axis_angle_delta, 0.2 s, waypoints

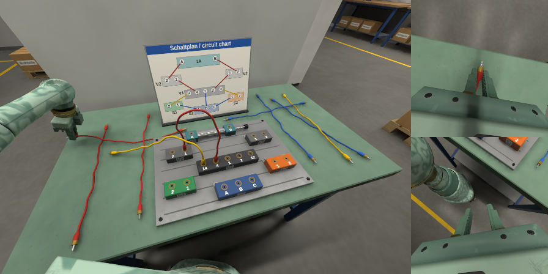R 214 -419 180, 15 41 -90, 94 -34 1, 34. L 507 606 45, -10 32 -94, 95 33 0, 13. Base. Head 6 47. Camera 143 8 498, 67 7 -74, 11 -99 0

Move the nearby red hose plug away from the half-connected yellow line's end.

right position: 0.0 0.0 0.0; rotation: -0.01 0.66 -0.76 0.5
left position: 0.0 0.0 -1.1; gripper: 0.0
base: 0.0 0.0 0.0
